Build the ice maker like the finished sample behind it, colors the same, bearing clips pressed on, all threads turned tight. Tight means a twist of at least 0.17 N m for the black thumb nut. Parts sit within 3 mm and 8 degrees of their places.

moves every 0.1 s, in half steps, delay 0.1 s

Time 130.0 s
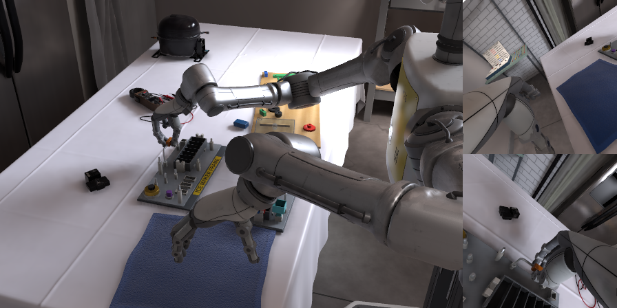C534 R455706578504600504405502532007t516538634i526560635m506561636r489547560e556679604 L495660412500600500599500484104t509510633i525388635m506387635r489387631e571593339

R502500500t499520493
Rt499520493
R502500500t499520493
Rt499517494i498493497m500492496
Rt499507498i499497499m500497499
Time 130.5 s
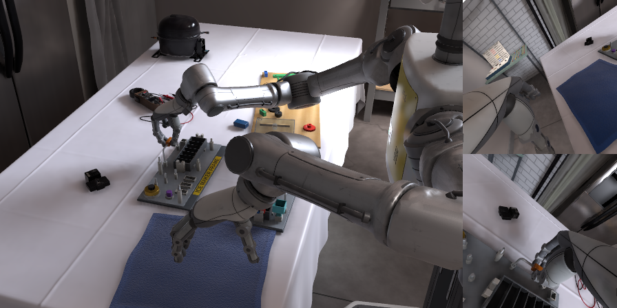C534 R455706578503600504405502532007t516538634i526560635m506561636r489547560e556679604 L495660412500600500599500484104t509510633i525388635m506387635r489387631e572593339

Rt500499500i500501500m499500500
Rm500501500
Ri500501500m500501500
Rt500500499i500501500m500501500
Rt500498500i500502500m500502500
Rt499494500i500506500m500507500r500499502
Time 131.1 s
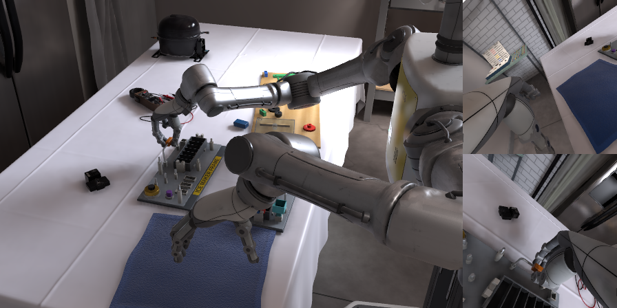C534 R455706578504600504405502532011t516536634i526563635m506563636r489547560e556679604 L495660412500600500599500484104t509510633i525388635m506387635r489387631e572593339

Ri500506500m500507499r500498506
Rt500497500r501497507
Rr501498507
Rt500501500i500501500r500499505
Rr500500504
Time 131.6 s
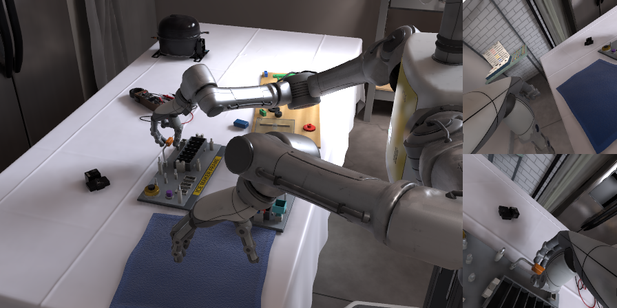C534 R455706578504600504405502532022t515531634i526569635m506570635r489544568e556679604 L495660412500600500599500484104t509510633i525388635m506387635r489387631e572593339

hold
R502496500
R502484500
R502468502
R509450509500496500500
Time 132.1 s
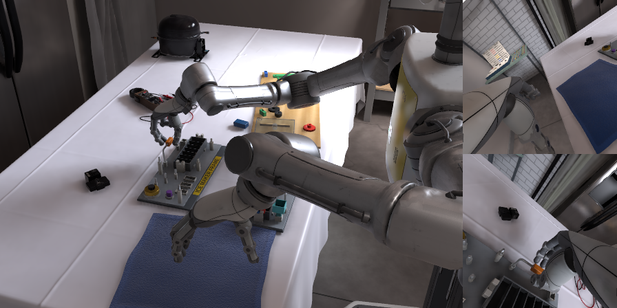C534 R455705578504600504405502532022t515531634i526569635m506570635r489544571e555679604 L495660412500600500599500484104t509510633i525388635m506387635r489387631e572593339

R520436518500490500500
R548446542498482502500
R577466569498476502500
R599486590498472502500
R606496598498470500500
